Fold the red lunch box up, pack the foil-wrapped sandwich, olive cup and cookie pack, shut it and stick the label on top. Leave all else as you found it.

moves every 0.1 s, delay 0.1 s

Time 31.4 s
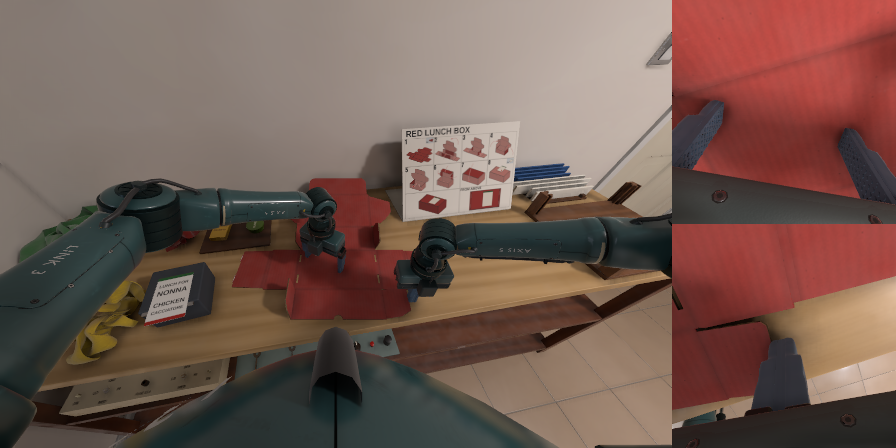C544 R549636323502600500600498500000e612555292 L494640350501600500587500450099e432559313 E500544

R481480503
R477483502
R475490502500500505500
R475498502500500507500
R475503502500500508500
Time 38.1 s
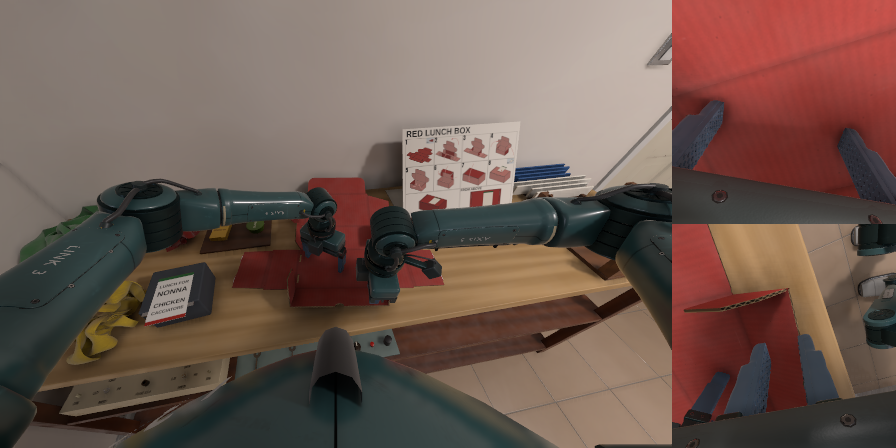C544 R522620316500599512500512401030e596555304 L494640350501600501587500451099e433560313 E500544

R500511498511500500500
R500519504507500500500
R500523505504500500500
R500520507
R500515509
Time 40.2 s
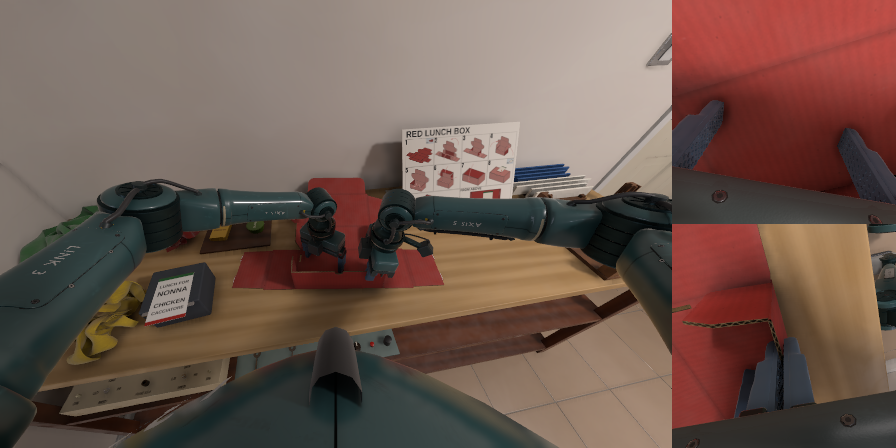C544 R522625331488599501500501400003e598558302 L494640349501600500587500451100e432559313 E500544

R501513499e497502501 L486445509500500500492
R501516499 L478447514
R501519499 L473457517499497500500
R501520499 L471475516499478500500
R501519499498501499500 L475492513500457500500
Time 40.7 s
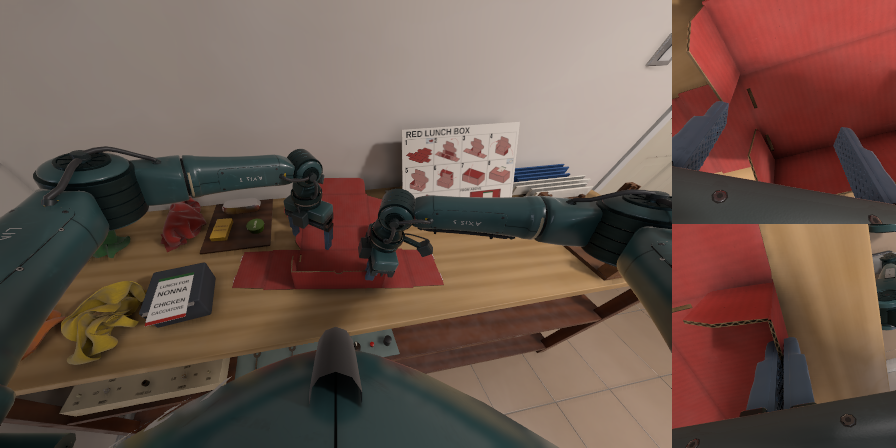C544 R522626332487599502501502400003e598557303 L485617354500600500588500452092e424547312 E500544

L479500511500446500500
L483500511500445499500
L488500512500445499500
L492501513500444500500e502496501
L496501515499444500500
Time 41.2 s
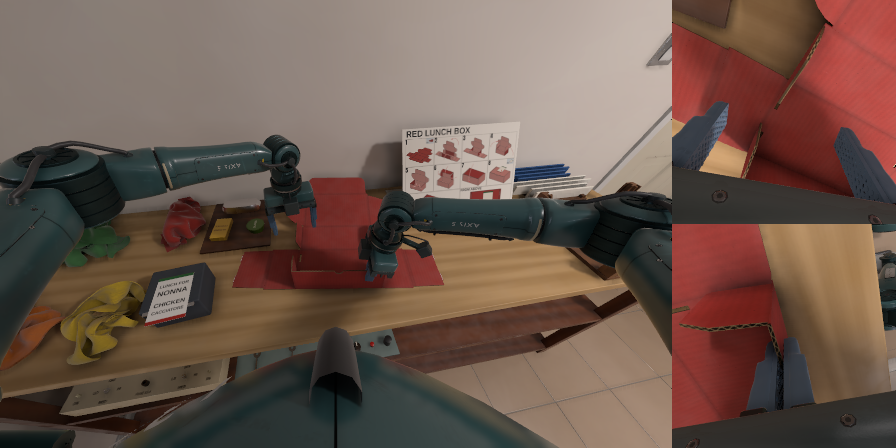C544 R522627332487599501500501400003e598558303 L475614360500600500593500537092e418546311 E500544

L498501518500444500500
L502505520500444499500
L503513520500447500500
L502530515500461500500
L499542508500477500500
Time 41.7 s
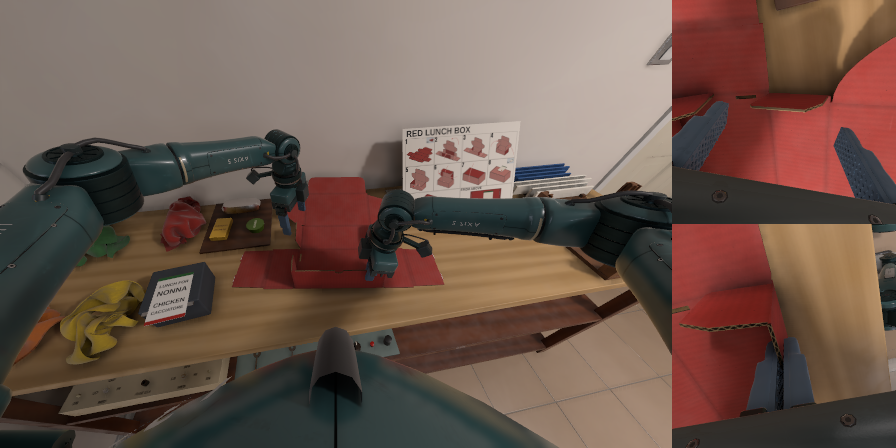C544 R522626332487599501500501400003e598558303 L474616368500600500520500598092e425547313 E500544

L498535497500490500500
L499517490
L501500487
L501492488
L501490488
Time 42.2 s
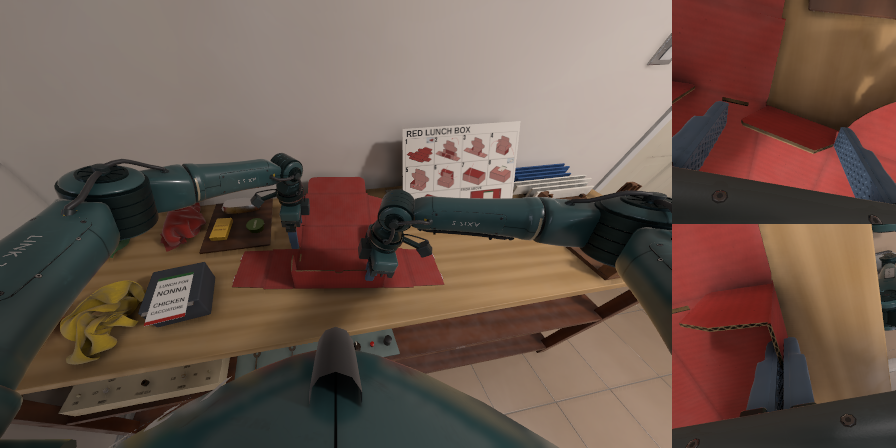C544 R522626332487599501500501400003e598558303 L474628366500600500498500600092e426552312 E500544

L500491487499500500497
L500492486
L500494486499500500494
L500496486
L500498485498501500494
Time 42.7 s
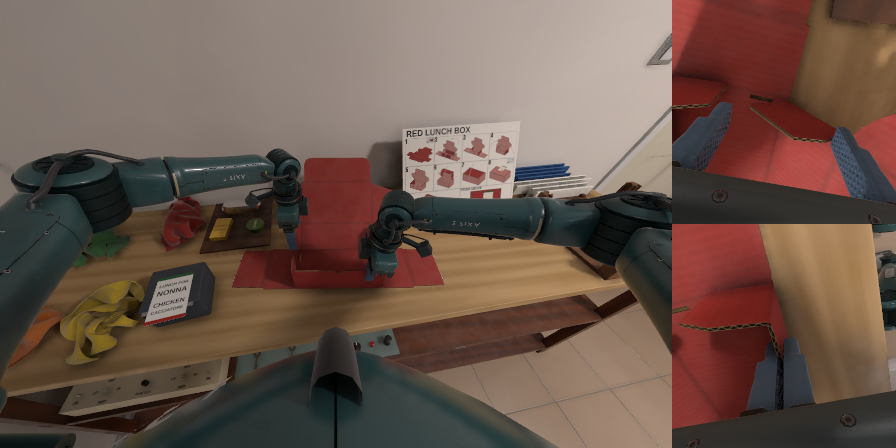C544 R522626332487599501500501400003e598558303 L474622360500600501498499600084e419548311 E500544

L501499485
L501501485498500500494
L500503485
L500504485
L500505486
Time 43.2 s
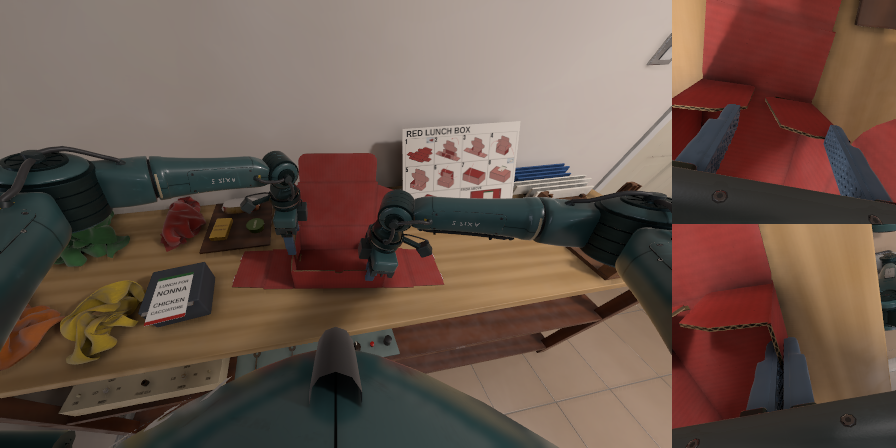C544 R522626332487599501500501400003e598558303 L474620352500600501498499600074e414547309 E500544

L500506488
L500506491
L500506493
L500510495497500500500
L500515497495501500500
